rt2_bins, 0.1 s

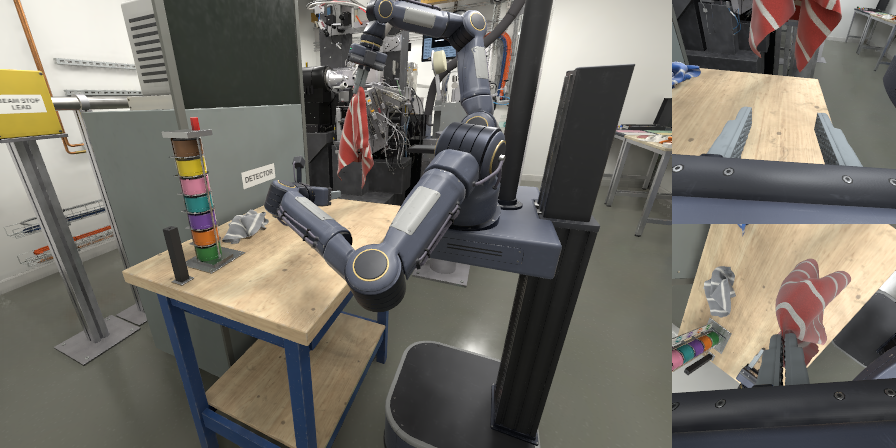R 433 -96 1275, 29 9 -95, -76 -59 -29, 2. L 442 128 993, 0 -98 -21, -100 0 1, 63. Base. Camera 20 907 1247, 42 -83 -37, -90 -44 -3

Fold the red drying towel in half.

0 128 129 130 131 128 115 245 128 128 128 126 128 128 103 128 128 128
